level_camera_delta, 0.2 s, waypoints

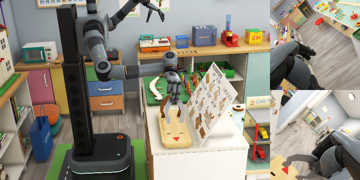R 149 622 1284, -14 90 -40, 11 -39 -91, 0, tips 17 37 123, 24 54 124, 6 52 125, -14 43 56. L 129 456 2348, 0 100 0, -100 0 0, 96, tips 17 13 122, 29 -106 123, 6 -107 125, -18 -107 121. Base. Camera 814, -2 40 92, 100 6 0

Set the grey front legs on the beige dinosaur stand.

R500532500500500500500t504527487i499486494m500486491r500500500 L500500500 B500500500
